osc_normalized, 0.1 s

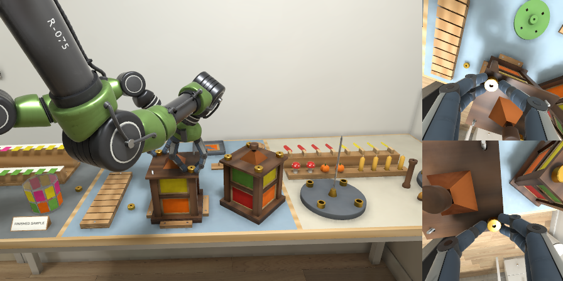R 496 -88 193, 3 -4 -100, 62 -78 6, 19, tips 0 -18 146, 12 18 147, -12 18 147. L 514 72 192, -4 3 -100, 83 -56 -5, 19, tips 0 18 146, 12 -17 147, -12 -18 147. Base. Camera -34 -633 624, 69 60 -42, 64 -77 -4

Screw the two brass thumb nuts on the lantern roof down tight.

[0.000, 0.000, 0.000, 0.006, -0.003, -0.171, 0.96, 0.000, 0.027, -0.015, 0.000, -0.014, -0.009, 0.000, -0.014, -0.008, 0.003, 0.000, -0.002, -0.001, 0.000, -0.171, 0.97, 0.000, -0.033, -0.018, 0.000, 0.023, -0.012, 0.000, 0.018, -0.012, 0.000, 0.000, 0.000]
